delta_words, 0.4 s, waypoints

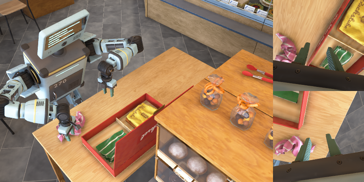R -406 1242 926, -1 100 0, -30 0 -95, 39. L -204 1192 1222, -1 100 0, 85 0 -53, 44. Base. Camera 1433, -1 69 72, 100 2 0

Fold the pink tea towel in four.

R right 0 L near 1 B490499500
